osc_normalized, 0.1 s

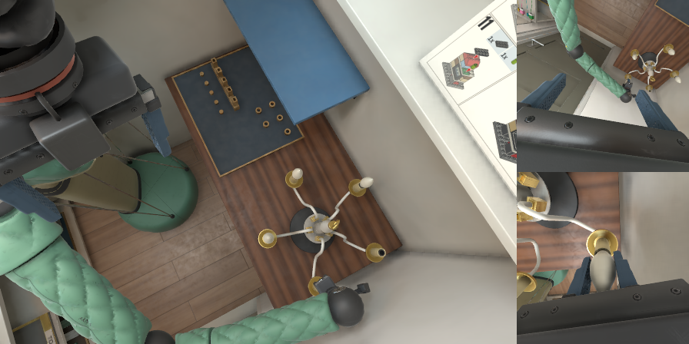R 811 -574 261, 0 1 -100, 45 -89 -1, 34. L 464 -316 933, -6 -28 -96, 83 51 -20, 110. Base. Camera 601 -400 1215, 5 24 -97, 99 -11 2

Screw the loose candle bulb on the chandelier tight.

[0.003, 0.000, 0.000, 0.000, 0.000, -0.009, 0.17, 0.000, 0.000, 0.000, 0.000, 0.000, 0.000, -1.00, 0.000, 0.000, 0.000]
